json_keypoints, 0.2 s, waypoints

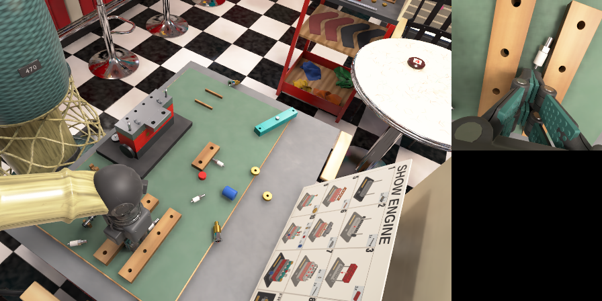R 714 -153 29, 0 0 -100, 100 6 0, 0. Base. Camera 970 -283 724, -27 54 -80, 82 56 10
{"arm": {"points": [713.5, -153.7, 148.7, 703.9, -153.9, 28.7, 723.9, -152.6, 28.7]}, "base": [0.0, 0.0, 0.000]}

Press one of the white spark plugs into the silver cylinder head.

{"arm": {"points": [711.9, -140.9, 147.7, 702.5, -141.2, 27.6, 722.5, -139.9, 27.7]}}
